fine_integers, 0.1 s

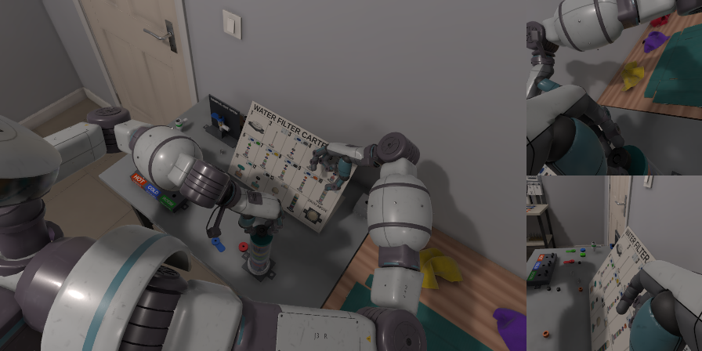R 615 -420 244, -33 33 -88, 71 71 0, 39, tips 22 17 145, 22 98 146, 9 54 93. L 375 -305 269, 4 -5 -100, -50 86 -6, 26, tips 22 -32 154, 34 -79 154, 9 -77 155. Base. Camera -24 -402 1063, 57 15 -81, 31 -95 4
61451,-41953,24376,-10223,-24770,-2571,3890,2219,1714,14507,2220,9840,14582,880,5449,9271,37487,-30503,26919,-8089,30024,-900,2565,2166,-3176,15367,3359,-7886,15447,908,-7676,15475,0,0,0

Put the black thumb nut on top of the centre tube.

61435,-41999,24373,-10220,-24769,-2573,3901,2212,1704,14505,2221,9859,14585,882,5461,9227,37507,-30570,26017,-8126,30154,-675,1042,2167,-3792,15262,3266,-7662,15423,839,-7302,15365,1,10,1
